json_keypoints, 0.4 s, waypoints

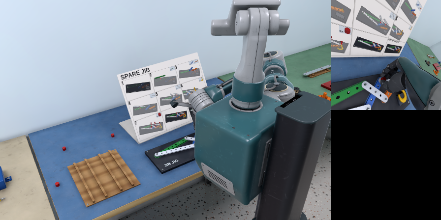R 414 -224 848, 0 -1 -100, 64 -77 1, 6, tips 16 35 124, 24 54 126, 6 57 126, -10 42 60, -22 40 55. Base. Camera -325 577 1615, 65 -55 -53, -66 -75 -2
{"arm": {"points": [413.9, -223.5, 967.7, 405.7, -214.6, 847.6, 422.1, -234.3, 847.7], "thumb": [15.5, 35.0, 124.4], "index": [24.3, 54.3, 125.8], "middle": [5.7, 56.9, 126.2], "ring": [-9.6, 41.7, 60.2], "little": [-21.7, 40.3, 54.5]}, "base": [0.0, 0.0, 0.000]}

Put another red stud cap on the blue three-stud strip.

{"arm": {"points": [414.1, -223.8, 961.1, 407.7, -217.1, 841.0, 420.5, -232.5, 841.1], "thumb": [15.4, 40.9, 123.0], "index": [23.8, 52.1, 124.7], "middle": [6.3, 52.7, 124.4], "ring": [-9.7, 41.4, 59.7], "little": [-20.7, 40.3, 54.1]}, "base": [-0.2, 0.1, 0.000]}
